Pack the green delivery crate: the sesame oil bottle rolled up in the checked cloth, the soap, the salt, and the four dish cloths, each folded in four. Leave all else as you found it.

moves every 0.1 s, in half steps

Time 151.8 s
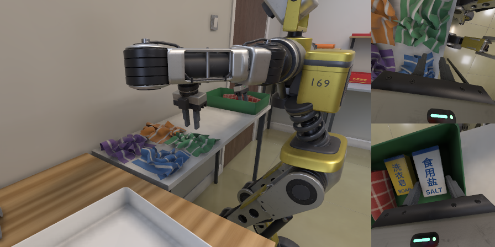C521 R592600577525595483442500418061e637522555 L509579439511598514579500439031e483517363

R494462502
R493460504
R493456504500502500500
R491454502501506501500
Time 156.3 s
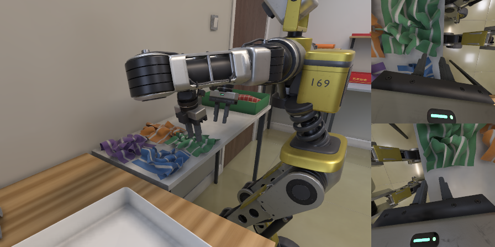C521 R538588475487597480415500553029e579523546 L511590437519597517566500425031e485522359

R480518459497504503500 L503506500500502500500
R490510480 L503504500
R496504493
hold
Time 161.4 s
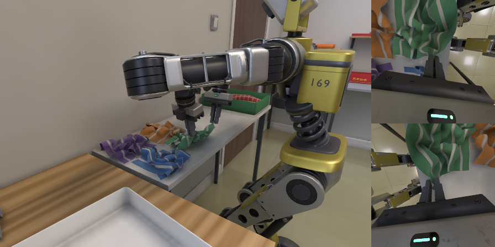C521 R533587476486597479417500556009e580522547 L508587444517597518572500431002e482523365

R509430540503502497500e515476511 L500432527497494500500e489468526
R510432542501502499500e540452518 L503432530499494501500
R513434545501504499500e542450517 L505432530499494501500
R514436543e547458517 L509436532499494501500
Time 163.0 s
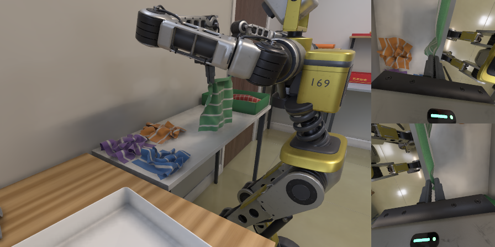C521 R557546519488598483419500558009e628508556 L529546480512598516581499441002e481497412

R529490539 L529488539
R516496521 L514494519
R504498507 L504498507
L499500501500498500500
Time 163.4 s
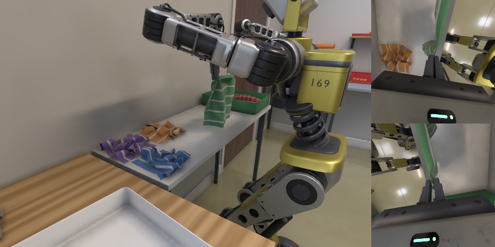C521 R561544524488598483419501558009e634509555 L533544485512598516581500441002e484496418

R499500499
hold
hold
hold
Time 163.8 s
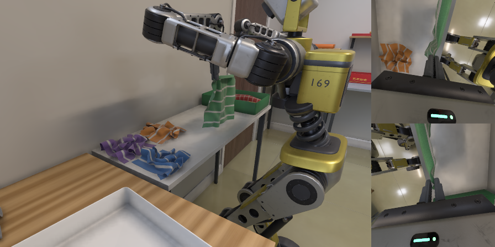C521 R561544524488598483419501558009e633509555 L533545485512598516581500442002e484496418

hold
hold
hold
hold
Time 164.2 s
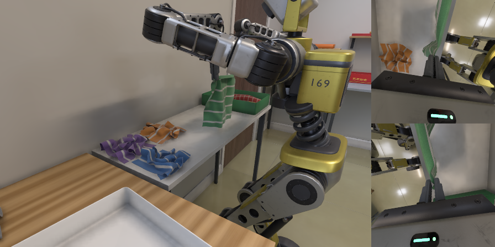C521 R561544524488598483419501558009e633509555 L533545485512598516581500442002e484496418

hold
hold
hold
hold
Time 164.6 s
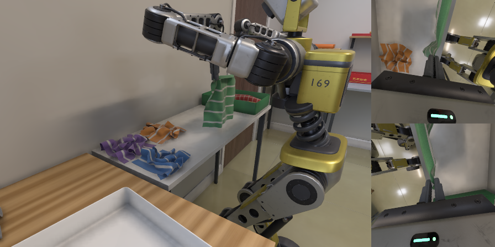C521 R561544524488598483419501558009e633509555 L533545485512598516581500442002e484496418

hold
hold
hold
hold
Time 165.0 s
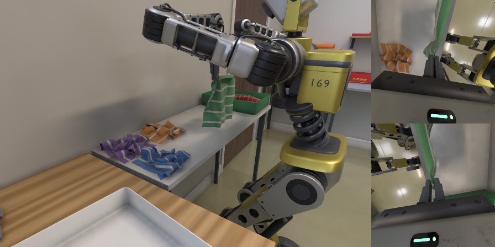C521 R561544524488598483419501558009e633509555 L533545485512598516581500442002e484496418

hold
hold
hold
hold
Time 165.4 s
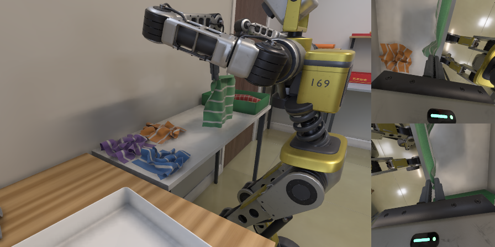C521 R561544524488598483419501558009e633509555 L533545485512598516581500442002e484496418

hold
hold
hold
hold
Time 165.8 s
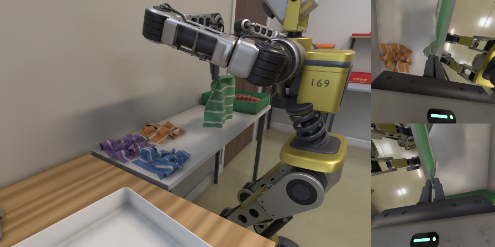C521 R561544524488598483419501558009e633509555 L533545485512598516581500442002e484496418

hold
hold
hold
hold
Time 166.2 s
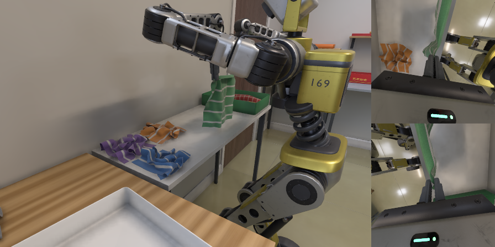C521 R561544524488598483419501558009e633509555 L533545485512598516581500442002e484496418

hold
hold
R508500503501500499500 L506500498
R519502507 L512500495
R526502511504500499500 L517502495499500501500
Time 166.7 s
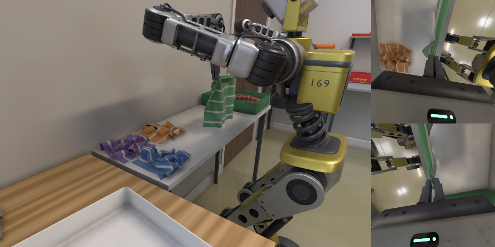C521 R562545524489598483419501558008e635510555 L534545485512598516581500442002e484496418

R529504514504498499500 L517504498497498503500
R525508516504498499500 L513508499
R519510515503500497500 L509510498497500503500
R511512512 L502514496497500503500
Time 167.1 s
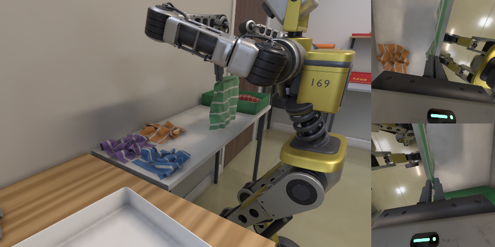C521 R567546527489598485418500558008e640511554 L538546485511598516582500442002e485495421

R505516512 L496516498
R496522514 L486524502
R488528519 L477530507
R482530522 L472532511
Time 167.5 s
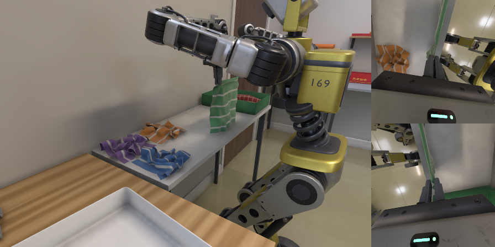C521 R566550528489598485418500558008e640513554 L536550487511598516582500442002e484498422

R479530524 L472532511
R477530526e486500505 L471532512
R476530527e483498505 L467530514
R476530527 L465530515
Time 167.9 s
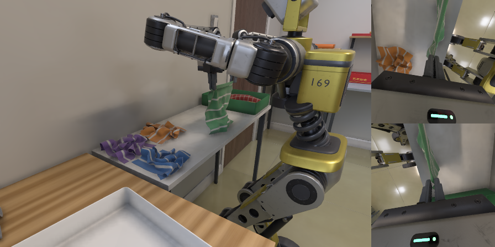C521 R560557532489598485418500558008e636513555 L531556491511598516582500442002e484502423

R474530528 L465532515
R474530528 L465532515
R474530528 L465532515
R473530527 L465530515
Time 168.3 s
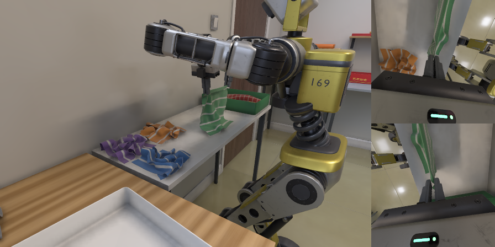C521 R554563537489598485418500558008e631514556 L525563495511598516582500442002e483506424

R474528525 L464530513
R476530527 L464530513
R476530527 L465532515
R476530527 L465532515
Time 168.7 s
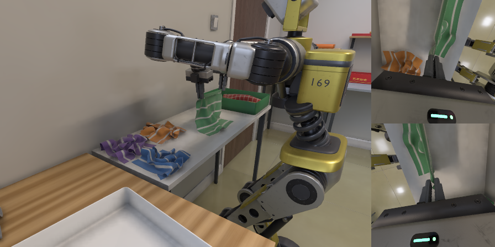C521 R549569541490598485418500558008e626516557 L519568499511598516581500442002e483510425

R474528528 L464532513
R474530528 L464530513
R474530528 L465530515
R474528528 L464530513
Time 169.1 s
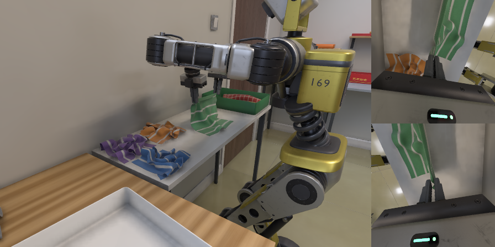C521 R542575545490598485418500558008e620518557 L513575504511598515581500442002e483514427

R474528528 L462530515
R474528528 L462530515
R476528527e470502500 L464528513
R480522523 L468524509
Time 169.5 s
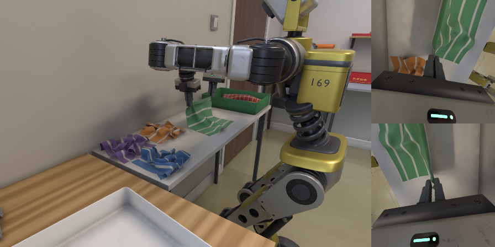C521 R536581550490598485418500558008e614520557 L507580508511598515581500442002e485518429

R486516520 L476518506
R495510515 L484510501
hold
hold
hold
